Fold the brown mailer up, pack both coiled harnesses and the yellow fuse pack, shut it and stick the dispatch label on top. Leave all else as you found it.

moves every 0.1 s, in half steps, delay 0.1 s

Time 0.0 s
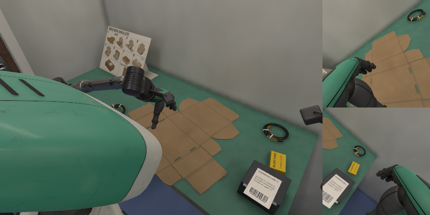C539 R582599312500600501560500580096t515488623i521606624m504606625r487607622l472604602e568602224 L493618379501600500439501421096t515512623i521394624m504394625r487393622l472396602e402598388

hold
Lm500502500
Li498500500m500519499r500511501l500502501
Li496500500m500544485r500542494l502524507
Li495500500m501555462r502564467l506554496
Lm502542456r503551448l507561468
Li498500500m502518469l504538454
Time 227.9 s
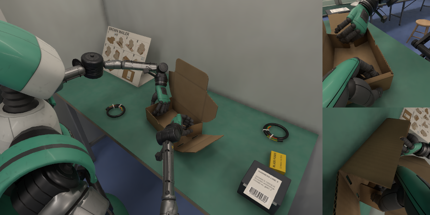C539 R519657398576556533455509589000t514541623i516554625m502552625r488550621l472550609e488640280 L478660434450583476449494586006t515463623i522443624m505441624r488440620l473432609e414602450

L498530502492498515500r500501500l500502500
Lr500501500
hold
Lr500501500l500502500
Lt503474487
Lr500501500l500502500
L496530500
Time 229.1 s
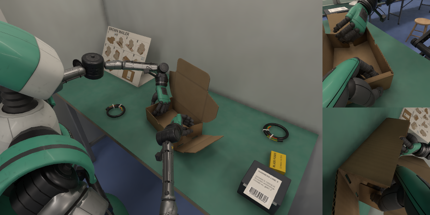C539 R519657398577555533455508589000t515541623i521554625m502551625r488549621l472550609e488640279 L479660434451584478450494586004t517462622i522444624m505443623r488442620l473438609e415603449

L492514499501496492500e467490524
L490506497504496482500l500502500e454486533
Rt498529484i499480490m503490494 L491500495507498479500r500503499e450486530
L495500495506500485500i498512495r500504498
Lt503473488i498515494m500508497l500502500
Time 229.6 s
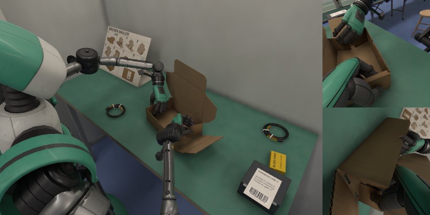C539 R519657399576555533455508589000t515541623i520554625m503551625r488549621l472550609e488640279 L478660434463591482449496586004t516461622i522443624m505442624r487442621l472440609e406599456

Ri500481491m498492496 Lt503476490i499514495m500507498r501503499
Lt504473488i500516494m500508497r501503499
Lt503479491i500512495m500506497
Ri497480489m501491495 Lt501493497i499504498m500502499r500501500
Lt500500499i499499500m500499500r499499500l500499500
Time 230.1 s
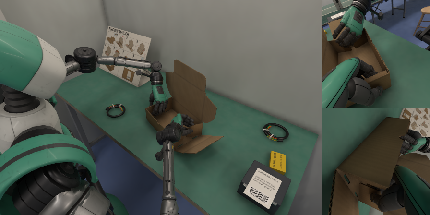C539 R519657399576555533455508589000t516541623i523553625m503551625r488549621l472550609e488640279 L478660434465592483449497586004t516461623i522443624m504442624r488442621l472442609e405598457

Lt500501500i499499500m500498500r499498500l500498500
L498504500t500501500i499498500m500498500r500498500l500497500
Lt500501500i499498500m500497500r500497500l500496500
Lt500506500i500494500m500494500r500493500l500492500
Lt499513501i500488501m500489500r500490500l500491500
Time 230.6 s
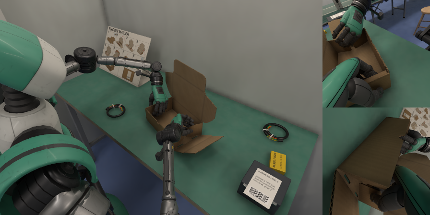C539 R519657399576555533455508589000t516541623i522553625m505551625r488549621l472550609e488640279 L478660433465592483449496586009t516464623i520440624m504440625r487440621l472440609e404598457

Lt499513501i501487500m500489500r500491500l500491500
Lt499507501i501493500m500491500l500494500
Li501500501m500499501r501497500
Li500503501m500502501
hold
